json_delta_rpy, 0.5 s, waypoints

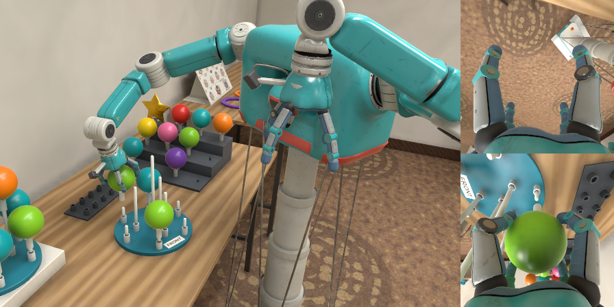R 435 -374 924, -34 -15 -93, -30 -92 26, 81, tips 0 -50 123, 47 0 123, 0 45 123, -47 0 123. L 440 331 1324, 0 0 -100, 0 -100 0, 126, tips 0 73 123, 73 0 123, 0 -73 123, -73 0 123. Base. Camera 934 735 1602, -59 -68 -43, -78 62 7

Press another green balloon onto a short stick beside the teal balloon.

{"right": {"position": {"x": -1.9, "y": 0.4, "z": -34.2}, "rotation": {"roll": 0.4, "pitch": 0.0, "yaw": 0.0}, "grip": 0.53, "thumb": {"thumb_x": 0.0, "thumb_y": 13.4, "thumb_z": -0.8}, "index": {"index_x": -21.6, "index_y": 0.0, "index_z": -3.4}, "middle": {"middle_x": 0.0, "middle_y": -20.6, "middle_z": -3.5}, "ring": {"ring_x": 21.6, "ring_y": 0.0, "ring_z": -3.4}}, "left": {"position": {"x": 0.0, "y": 0.0, "z": -0.1}}, "base": {"forward": 0.2, "left": 0.0, "turn_left": 0.0}}
